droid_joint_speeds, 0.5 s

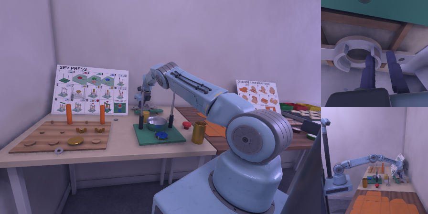R joints 3 73 -31 40 21 71 123, 804 -145 38, 25 5 -97, -17 98 0, 19. Torso joints 450. Base. Camera -34 405 351, 72 -62 -30, -62 -77 10

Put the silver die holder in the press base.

[-0.01, 0.00, 0.00, 0.02, 0.01, -0.02, 0.01, 1.00, 0.000, 0.000, 0.000, 0.000]
